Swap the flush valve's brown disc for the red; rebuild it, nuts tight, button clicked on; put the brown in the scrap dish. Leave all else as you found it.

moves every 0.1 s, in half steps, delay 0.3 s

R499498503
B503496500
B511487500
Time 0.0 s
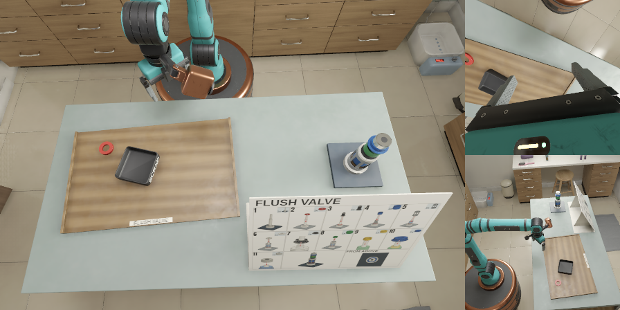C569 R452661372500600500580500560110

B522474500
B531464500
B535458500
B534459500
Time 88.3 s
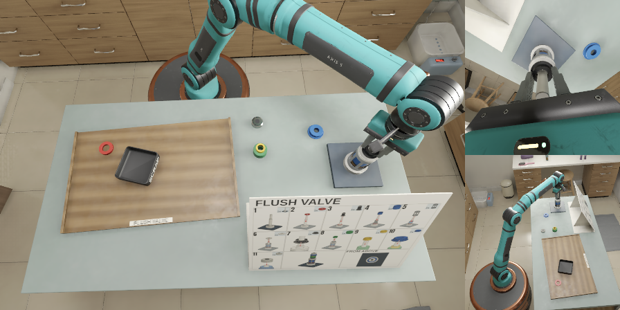C569 R594667322500600500412500547036

R497496499500392500500
R497496499500436500500
hold
hold
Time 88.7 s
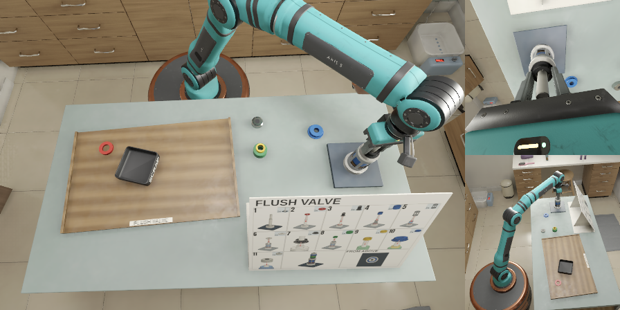C569 R594667322500600501405500468036

hold
hold
R498496501500546500518
R497496499500592500500
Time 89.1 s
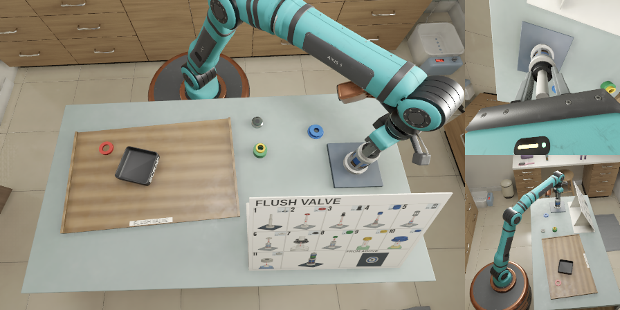C569 R594667322500600501413500451036

R498496501500632500500
R498498501500648500500
R498498501500654500500
R498498501500656500500
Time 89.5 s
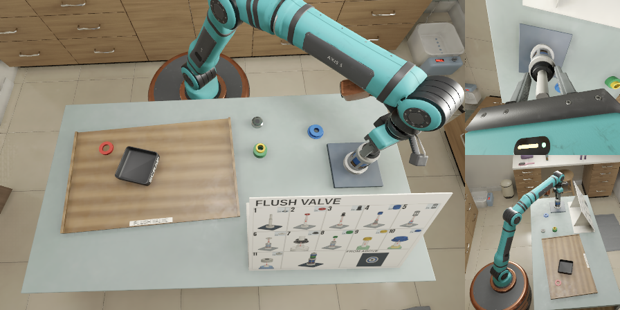C569 R594667322500600501403500475054

R498498501497656499500
R498496501497656499500
R498496501497654499500
R498496501499654498500
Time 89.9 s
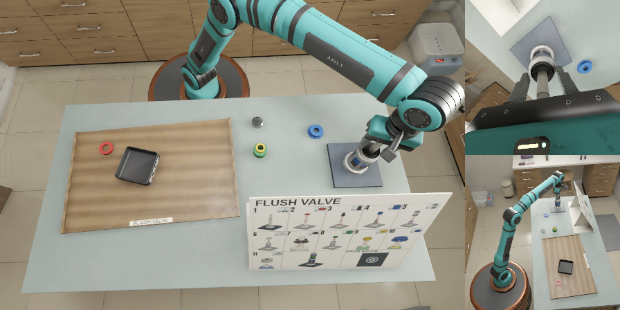C569 R594667322499600501415499553054

R498498501499654498500
R497498502499656498500
R497498502500656500500
R497496502500648500500
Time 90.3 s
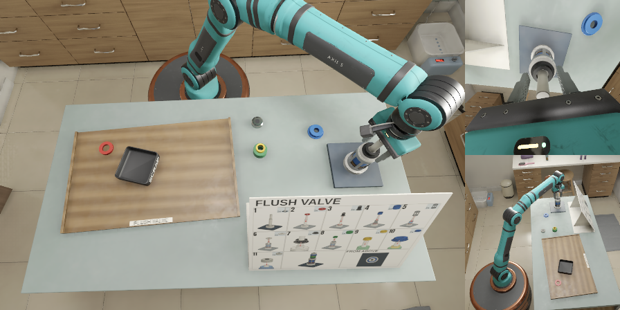C569 R594667322499600500482500598054

R498496501498608501500
R498498501498556501472
R498498501497482499500
R498498501499422498500
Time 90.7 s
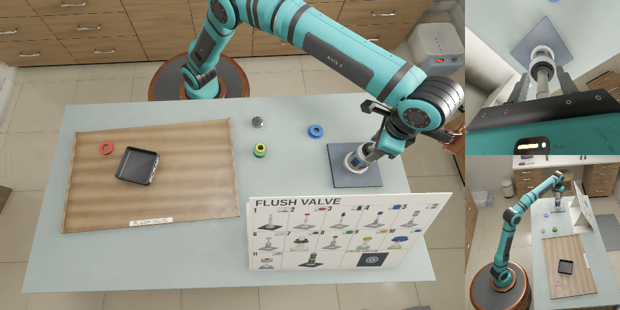C569 R594667322500600501559499580054

R498498501499380498500
R498498501500360500500
R498498501500354500500
R498498501500360500500
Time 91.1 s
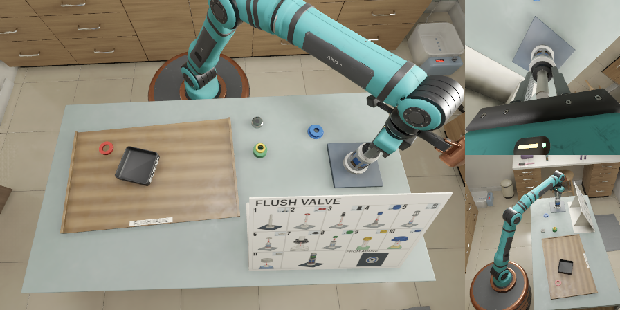C569 R594667322500600500554500584037

R498498501500396500500
hold
hold
hold
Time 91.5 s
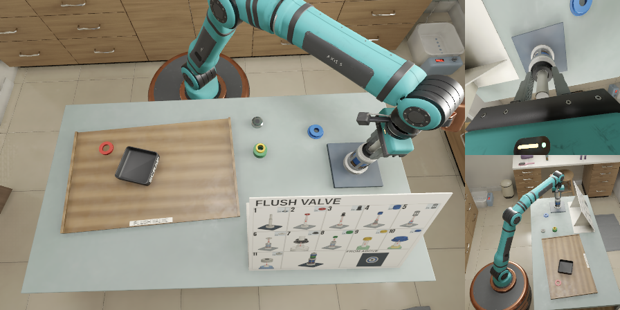C569 R594667322500600500482500598037

hold
hold
R498498501500538500517
R498498501500572500500
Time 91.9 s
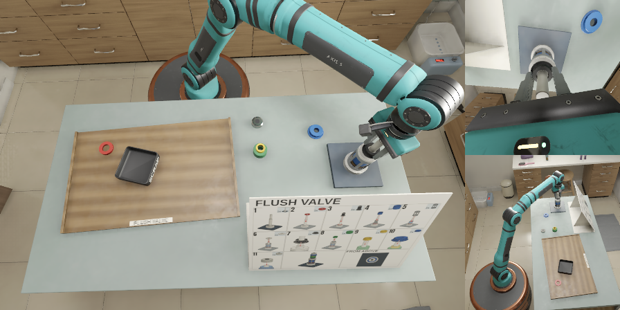C569 R594667322500600500465500594037

R498496501500574500500
R498496501500542500472
R497494502500484500500
R497494502500432500500
